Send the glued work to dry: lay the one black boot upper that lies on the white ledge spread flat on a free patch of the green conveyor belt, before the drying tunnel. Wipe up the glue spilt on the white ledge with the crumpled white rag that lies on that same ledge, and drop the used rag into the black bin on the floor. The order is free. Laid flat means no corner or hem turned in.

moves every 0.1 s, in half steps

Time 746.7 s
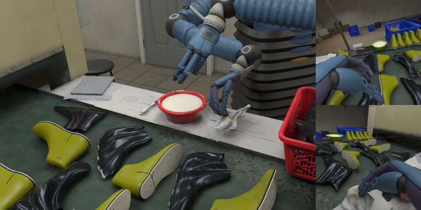C529 R546653503492579439400491502000t515535644i523543642m506547643r491536557e513611643 L508599472451587509522502598050t515491644i523426642m507426642r491468571e657569456

R475408532e475460520
R470404536
R472414538e470432524
R475428530e473418520
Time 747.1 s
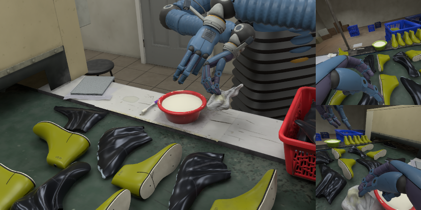C529 R540635510492579439400491502000t515535644i523543642m506547643r491536557e506600650 L508600472451587509522502598050t515491644i523426642m507426642r491468571e657569456

R484448522
R494474511
hold
hold
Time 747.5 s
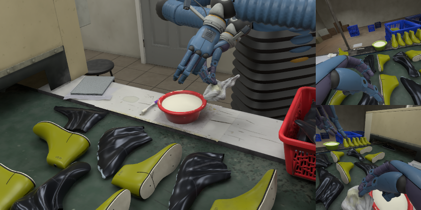C529 R537627513492579439400491502000t515535644i523543642m506547643r491536557e504592652 L508600472451587509522502598050t515491644i523426642m507426642r491468571e657569456

hold
hold
hold
hold
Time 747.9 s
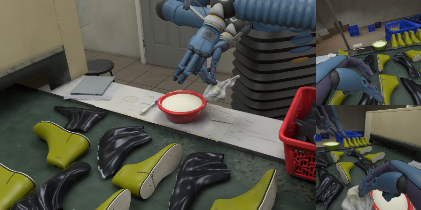C529 R537627513492579439400491502000t515535644i523543642m506547643r491536557e504592652 L508600472451587509522502598050t515491644i523426642m507426642r491468571e657569456

hold
hold
hold
hold
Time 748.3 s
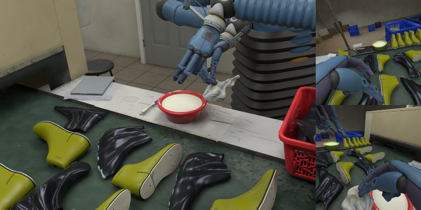C529 R537627513492579439400491502000t515535644i523543642m506547643r491536557e504592652 L508600472451587509522502598050t515491644i523426642m507426642r491468571e657569456

hold
hold
hold
hold
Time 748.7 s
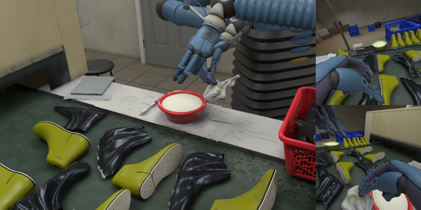C529 R537627513492579439400491502000t515535644i523543642m506547643r491536557e504592652 L508600472451587509522502598050t515491644i523426642m507426642r491468571e657569456

hold
hold
hold
hold
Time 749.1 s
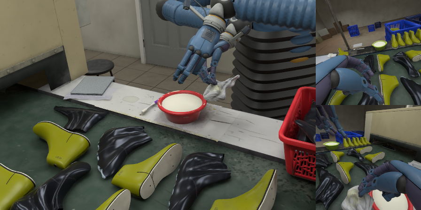C529 R537627513492579439400491502000t515535644i523543642m506547643r491536557e504592652 L508600472451587509522502598050t515491644i523426642m507426642r491468571e657569456

hold
hold
hold
hold
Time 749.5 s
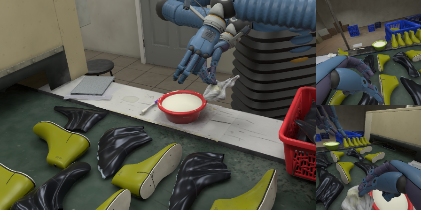C529 R537627513492579439400491502000t515535644i523543642m506547643r491536557e504592652 L508600472451587509522502598050t515491644i523426642m507426642r491468571e657569456

hold
hold
hold
hold
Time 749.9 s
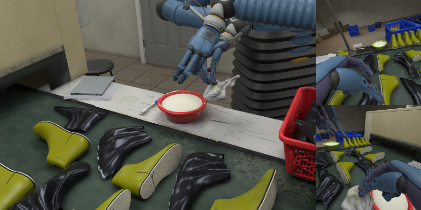C529 R537627513492579439400491502000t515535644i523543642m506547643r491536557e504592652 L508600472451587509522502598050t515491644i523426642m507426642r491468571e657569456

hold
hold
hold
hold
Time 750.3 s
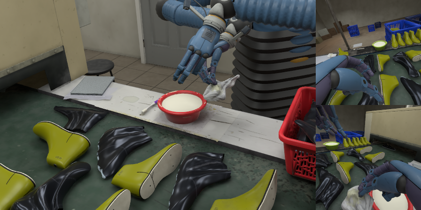C529 R537627513492579439400491502000t515535644i523543642m506547643r491536557e504592652 L508600472451587509522502598050t515491644i523426642m507426642r491468571e657569456

hold
hold
hold
hold
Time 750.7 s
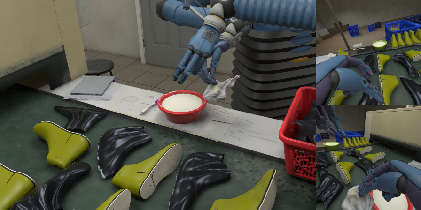C529 R537627513492579439400491502000t515535644i523543642m506547643r491536557e504592652 L508600472451587509522502598050t515491644i523426642m507426642r491468571e657569456

hold
hold
hold
Li500499500
